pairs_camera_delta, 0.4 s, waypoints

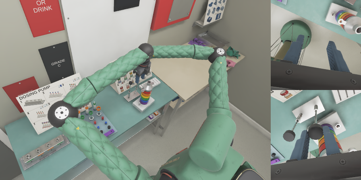R 30 -127 1308, -12 65 75, 89 -26 37, 28. L 28 -68 1032, -12 65 75, 62 -54 57, 46. Base. Camera 1152, 12 -65 -75

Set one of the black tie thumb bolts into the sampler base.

R: position x=+27 y=-89 z=-109 rotation rx=+1.4 ry=-7.2 rz=-8.4 grip=-9 | L: position x=+0 y=+0 z=+0 | base forward=+0 left=+0 turn_left=+0.0
